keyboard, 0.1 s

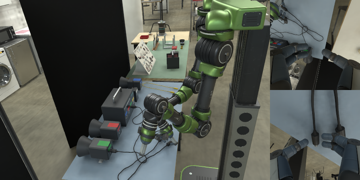R 117 962 993, 12 98 15, -64 -4 77, 31, tips 0 -25 130, 12 24 131, -12 24 131. L -26 692 705, -18 93 31, -32 25 -91, 32, tips 0 25 130, 12 -24 130, -12 -24 130. Base. Camera 983, -5 49 87, 99 10 0

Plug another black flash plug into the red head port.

R> f4 L> x1
